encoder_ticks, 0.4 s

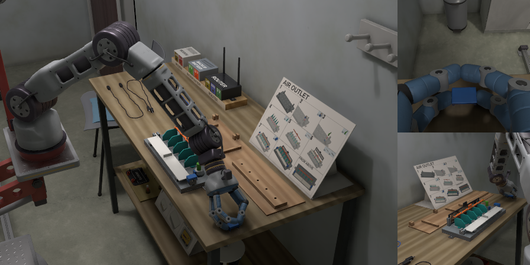R joints 48 50 90 -91 32 -148, 717 -655 28, -2 -76 -65, -100 2 1, 0, tips 18 -8 142, 18 3 139, -18 20 146, -18 -20 145. Torso joints 323. Base. Camera 175 -1574 980, 37 77 -52, 90 -44 -1
2597,2620,3074,1011,2408,367,0,18,-8,142,18,3,139,-18,20,146,-18,-20,145,323,0,0,2048

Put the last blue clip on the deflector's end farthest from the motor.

2597,2619,3074,1012,2408,366,16,18,-20,145,18,17,145,-18,14,145,-18,-14,144,323,0,0,2048
